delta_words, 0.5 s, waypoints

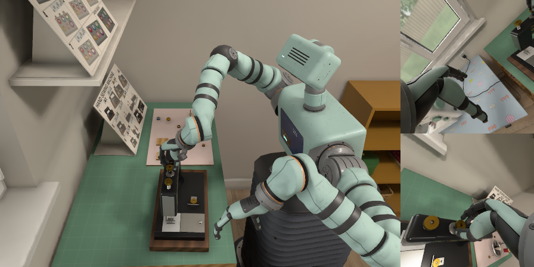R -76 698 777, 0 100 0, -83 0 56, 22, tips 16 21 104, 22 55 105, 6 56 105. L 108 623 474, 0 100 0, 98 0 18, 81, tips 13 10 103, 18 -89 104, 3 -90 105. Base. Camera 966, 2 59 81, 100 -3 0

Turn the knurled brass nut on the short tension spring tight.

R left 1 up 7 near 3 tipaway 0 open 7t497498500i498505500m500504500 L right 0 B500500500
